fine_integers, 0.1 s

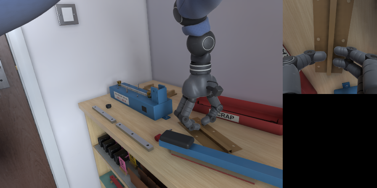R 722 -252 13, -1 0 -100, -93 36 1, 16, tips 0 -20 158, 15 19 160, -15 18 160. Camera 263 -570 339, 56 75 -35, 77 -62 -10
72232,-25227,1341,17770,-25854,-72,1564,0,-1970,15816,1517,1855,16005,-1517,1833,16014

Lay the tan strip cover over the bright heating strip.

72186,-25322,676,17773,-25878,-55,1551,0,-1976,15820,1517,1822,16024,-1517,1863,16029
